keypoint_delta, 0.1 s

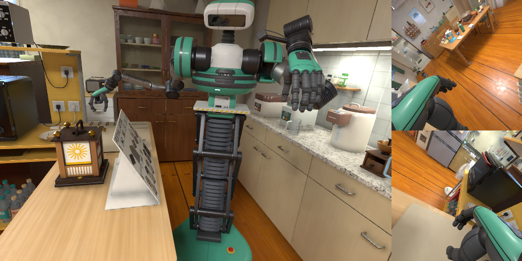R -537 316 1238, 0 100 0, -100 0 -5, 42, tips 14 18 124, 24 75 125, 7 76 125, -10 40 66, -22 39 60. L 263 98 587, 0 100 0, 10 0 99, 96, tips 15 12 123, 21 -106 124, 4 -106 125, -13 -107 122, -28 -104 102. Base. Camera 1367, 2 32 95, 100 -6 0

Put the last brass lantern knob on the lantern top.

R485529547504501499495500503t500500500i500500500m500500500r500500500l500500500 L500500500 B500500500
